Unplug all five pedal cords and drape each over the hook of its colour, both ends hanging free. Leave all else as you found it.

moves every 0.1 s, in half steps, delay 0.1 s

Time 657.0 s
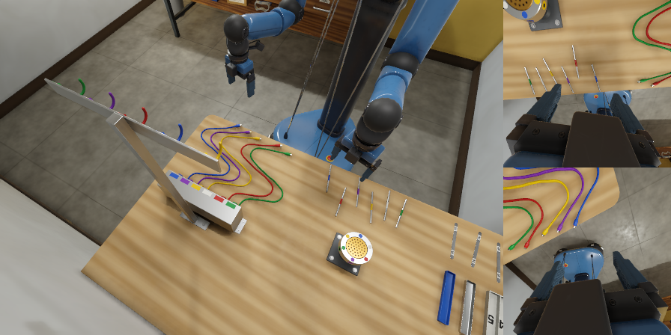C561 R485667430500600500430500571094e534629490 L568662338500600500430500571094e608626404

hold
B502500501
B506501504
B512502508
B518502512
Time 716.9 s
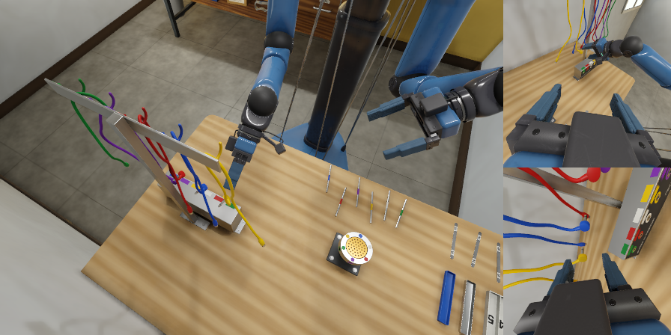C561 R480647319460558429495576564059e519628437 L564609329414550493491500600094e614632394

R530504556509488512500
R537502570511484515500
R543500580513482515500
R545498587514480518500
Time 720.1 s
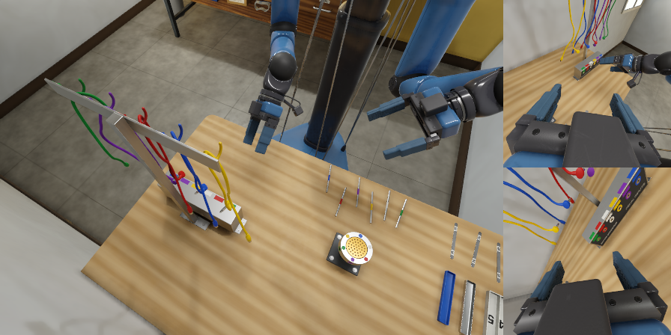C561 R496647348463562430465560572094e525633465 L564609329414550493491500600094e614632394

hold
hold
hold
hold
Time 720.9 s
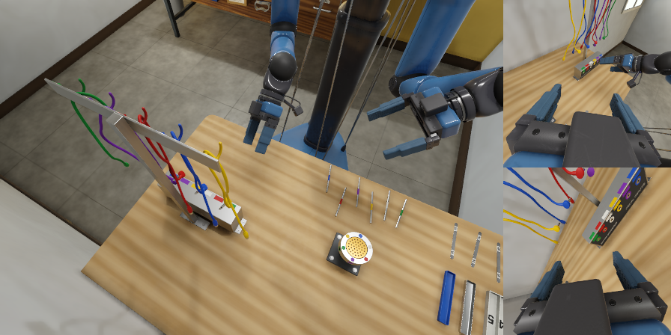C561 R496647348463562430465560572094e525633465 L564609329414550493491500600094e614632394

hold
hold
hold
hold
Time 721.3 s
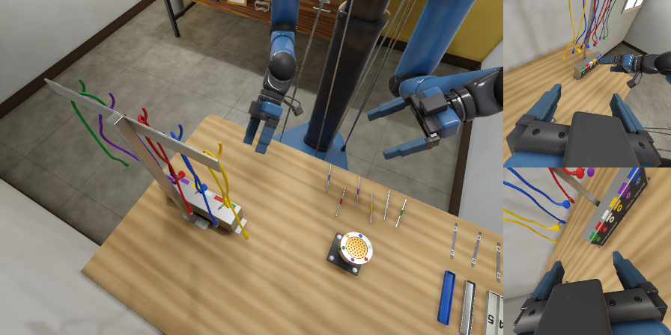C561 R496647348463562430465560572094e525633465 L564609329414550493491500600094e614632394

hold
hold
hold
hold
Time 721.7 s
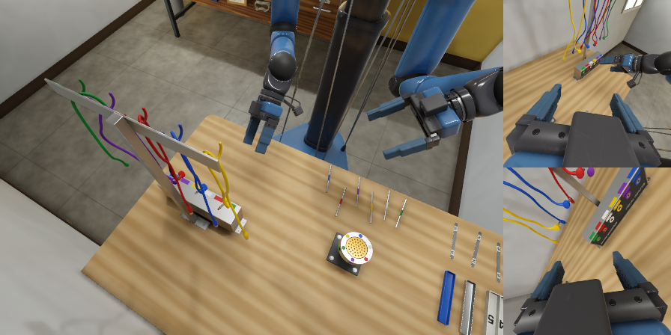C561 R496647348463562430465560572094e525633465 L564609329414550493491500600094e614632394

hold
hold
hold
hold
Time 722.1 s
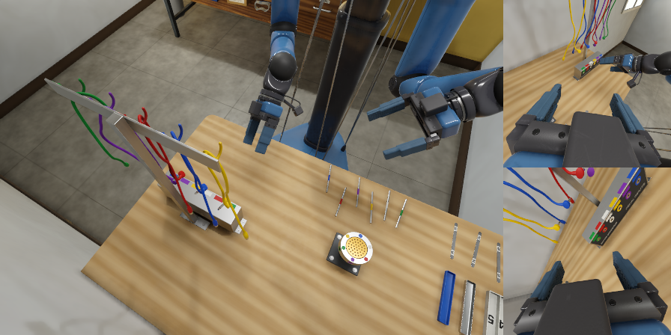C561 R496647348463562430465560572094e525633465 L564609329414550493491500600094e614632394

done
